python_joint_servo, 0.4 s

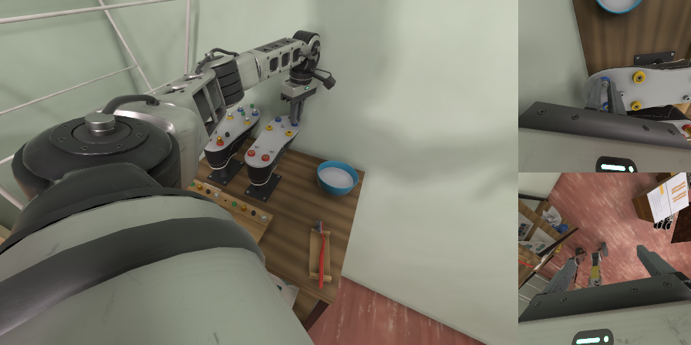R joints -27 136 23 117 -57 63 -140, 379 -270 263, 0 0 -100, 0 -100 0, 110. L joints 77 55 -67 45 -104 94 90, 513 530 178, 0 0 -100, -98 -19 0, 12. Torso joints 473. Base. Head 58 44. Camera 84 70 530, 38 61 -70, 85 -53 0
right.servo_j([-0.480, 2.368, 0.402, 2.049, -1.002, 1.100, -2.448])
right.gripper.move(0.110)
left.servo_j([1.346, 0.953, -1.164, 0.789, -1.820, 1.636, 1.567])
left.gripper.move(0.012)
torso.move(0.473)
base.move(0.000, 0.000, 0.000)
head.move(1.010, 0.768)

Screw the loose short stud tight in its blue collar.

left.servo_j([1.353, 0.954, -1.181, 0.789, -1.810, 1.631, 1.140])
left.gripper.move(0.022)
